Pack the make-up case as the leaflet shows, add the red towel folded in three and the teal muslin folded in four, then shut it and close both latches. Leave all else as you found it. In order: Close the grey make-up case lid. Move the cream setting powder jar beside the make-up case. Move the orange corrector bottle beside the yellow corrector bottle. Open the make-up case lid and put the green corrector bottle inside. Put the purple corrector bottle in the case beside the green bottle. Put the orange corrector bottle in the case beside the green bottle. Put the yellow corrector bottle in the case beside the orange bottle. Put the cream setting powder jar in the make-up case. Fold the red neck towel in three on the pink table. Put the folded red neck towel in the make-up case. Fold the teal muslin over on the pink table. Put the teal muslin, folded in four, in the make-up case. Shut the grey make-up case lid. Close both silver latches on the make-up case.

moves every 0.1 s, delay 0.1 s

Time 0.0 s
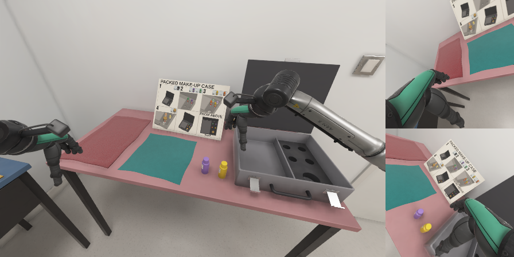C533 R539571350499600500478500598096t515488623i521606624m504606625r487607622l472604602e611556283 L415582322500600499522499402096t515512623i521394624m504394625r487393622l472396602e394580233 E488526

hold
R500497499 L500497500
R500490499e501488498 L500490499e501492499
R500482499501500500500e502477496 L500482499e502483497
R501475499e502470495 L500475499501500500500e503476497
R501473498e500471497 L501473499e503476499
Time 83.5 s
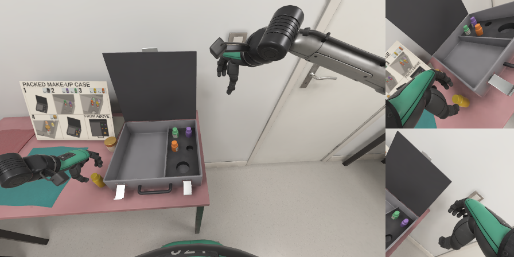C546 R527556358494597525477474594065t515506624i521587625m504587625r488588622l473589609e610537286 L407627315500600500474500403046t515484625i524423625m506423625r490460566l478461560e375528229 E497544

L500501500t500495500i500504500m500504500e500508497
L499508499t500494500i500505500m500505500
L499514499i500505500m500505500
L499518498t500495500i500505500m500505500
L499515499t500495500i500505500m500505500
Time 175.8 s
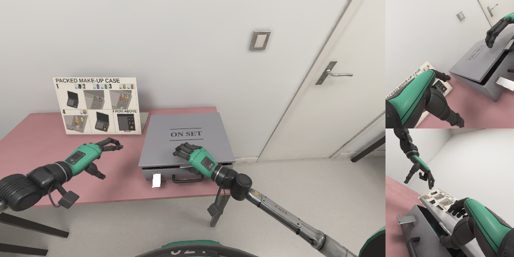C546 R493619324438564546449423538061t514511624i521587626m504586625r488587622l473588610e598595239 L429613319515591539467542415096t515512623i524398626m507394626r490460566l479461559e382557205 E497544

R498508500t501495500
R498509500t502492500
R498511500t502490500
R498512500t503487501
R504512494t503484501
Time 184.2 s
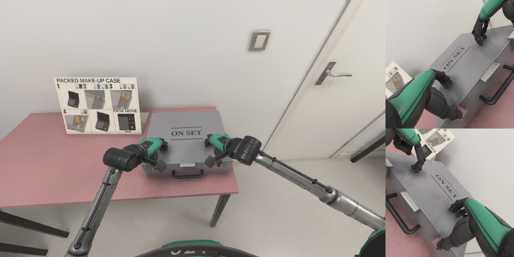C546 R522624337493599513460485590081t515498625i521592625m504596624r488586622l472589609e605584260 L470626332505599515472516405066t517499626i523414625m506421623r490459556l478459552e435606227 E497544

R506470497t499488498i500515500m500512501r500517500l500510496 L495468494t498514498i501483500m500476502r500501508l500501504
R508456499t498479496m500516500l500510496 L492455496t498524496i501473498m500474500l500501504
R518457500t499481496i500513497r500510499l500508496 L483456498499501501500t499520496
R528462504500500500500t500492498i500506498l500507496 L473462502t500509498r500500502l501502503
R535469510501500500500 L465469507500500500500m500498500r500500502l501502503
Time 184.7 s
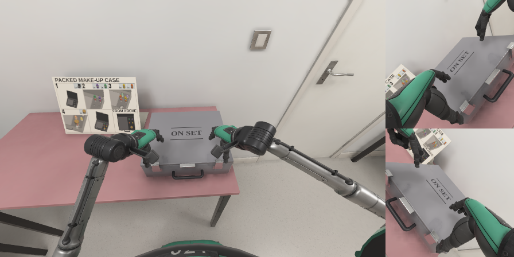C546 R527609333495599510460489591096t515490624i521601626m504605626r488604622l472600605e610578260 L465610328503599511472511405096t515510624i524396625m506396625r490460564l478460556e432605230 E497544

R538474514501500500500 L461473511l501501503
R540476515l499502499 L459476512501500500500
R540477515501501500500 L460476512
R528483510 L471483508
R512492504 L487492503
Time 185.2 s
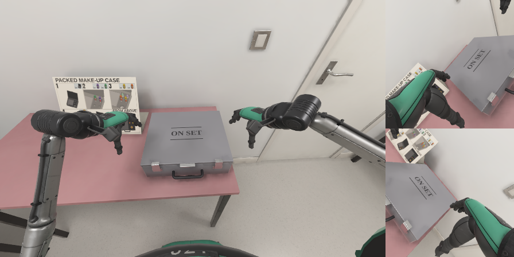C546 R547594340495599511460488591096t515488623i521606624m504606626r488607622l472604602e622562256 L445595333503599512472512405096t515512623i524395624m506394625r490460566l479461559e424602240 E497544

hold
hold
R500501500
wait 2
L500501500
hold
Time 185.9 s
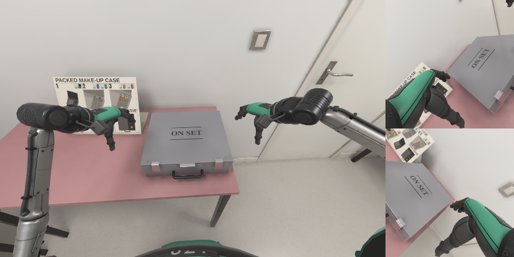C546 R550592341495599512461487591096t515488623i521606624m504606626r488607622l472605602e623560255 L442593334503599512472512405096t515512623i524395624m506394625r490460566l479461559e422601241 E497544

hold
hold
hold
hold
hold
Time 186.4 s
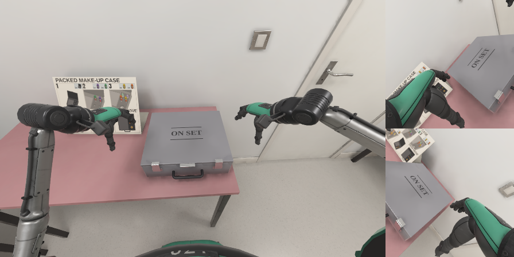C546 R550592341495599512461487591096t515488623i521606624m504606626r488607622l472605602e623560255 L442594334503599512472512405096t515512623i524395624m506394625r490460566l479461559e422601241 E497544

hold
hold
hold
hold
hold
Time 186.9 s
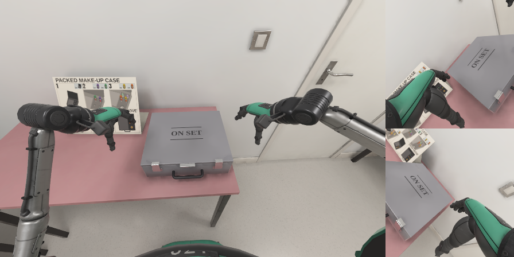C546 R550592341495599512461487591096t515488623i521606624m504606626r488607622l472605602e623560255 L442594334503599512472512405096t515512623i524395624m506394625r490460566l479461559e422601241 E497544

done
